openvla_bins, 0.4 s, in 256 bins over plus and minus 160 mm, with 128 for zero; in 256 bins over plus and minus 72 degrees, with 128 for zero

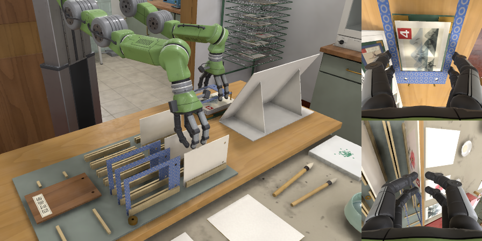R 40 62 907, 22 96 19, 57 3 -82, 13, tips 18 -15 146, 18 15 146, -18 14 147, -18 -15 146. L 144 -130 1395, -2 87 49, -61 -40 69, 119, tips 19 68 147, 18 -68 148, -18 -67 148, -18 68 148. Base. Camera 651, 2 -87 -49

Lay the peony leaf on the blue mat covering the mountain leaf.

128 129 126 128 128 128 28 128 128 128 128 128 128 128 128 128 128 128 128 128 128 128 128 128 128 211 128 128 128 128 128 128 128 128 128 128 128 128 128 128 128
